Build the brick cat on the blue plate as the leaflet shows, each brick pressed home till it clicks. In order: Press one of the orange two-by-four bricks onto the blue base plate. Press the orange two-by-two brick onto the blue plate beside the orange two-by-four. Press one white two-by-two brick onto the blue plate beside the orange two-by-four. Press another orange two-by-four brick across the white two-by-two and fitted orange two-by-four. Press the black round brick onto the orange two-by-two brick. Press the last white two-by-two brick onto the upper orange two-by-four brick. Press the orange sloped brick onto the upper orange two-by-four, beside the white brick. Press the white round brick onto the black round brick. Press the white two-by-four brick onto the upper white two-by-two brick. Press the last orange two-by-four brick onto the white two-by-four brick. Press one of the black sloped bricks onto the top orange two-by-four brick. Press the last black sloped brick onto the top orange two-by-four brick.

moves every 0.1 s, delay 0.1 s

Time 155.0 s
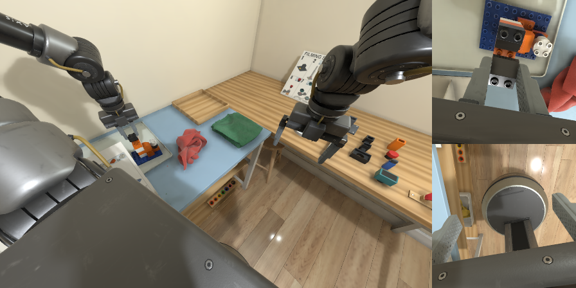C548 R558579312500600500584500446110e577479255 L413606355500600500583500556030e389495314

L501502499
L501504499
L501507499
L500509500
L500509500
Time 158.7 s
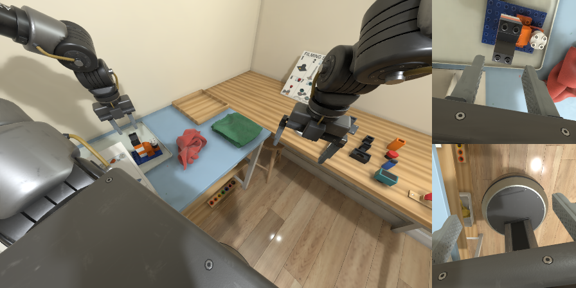C548 R558579312500600500584500446110e577479255 L413596355500600500583500556046e390489308

L500495500
hold
hold
L500499500
hold
hold
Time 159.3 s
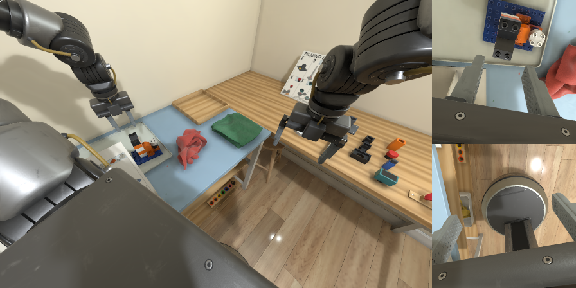C548 R558579312500600500584500446110e577479255 L413594355500600500583500556046e390488307

hold
hold
hold
hold
L500500500
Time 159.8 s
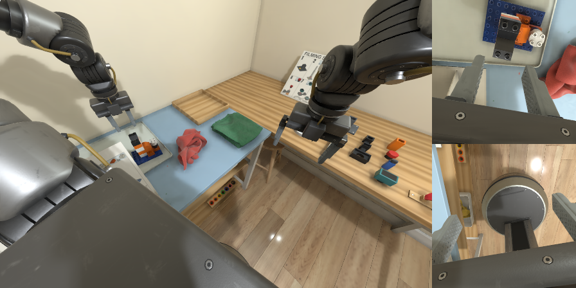C548 R558579312500600500584500446110e578479255 L413594355500600500583500556046e390488307

hold
hold
